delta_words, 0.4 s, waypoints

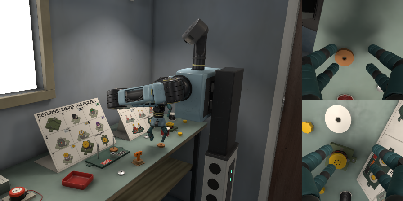R 92 492 1579, 0 100 0, -98 0 21, 61, tips 19 -39 131, 19 38 131, -19 38 131, -19 -39 131. L 53 561 1321, 0 100 -1, -99 0 17, 48, tips 19 32 131, 19 -32 131, -19 -32 131, -19 32 131. Base. Camera 622, 1 24 97, 100 -3 0

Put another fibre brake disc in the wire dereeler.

R left 3 near 2 tipaway 0 open 1t500500500i500500500m500500500r500500500 L left 2 near 1 tipaway 0 open 1t500500500i500500500m500500500r500500500 B492462500
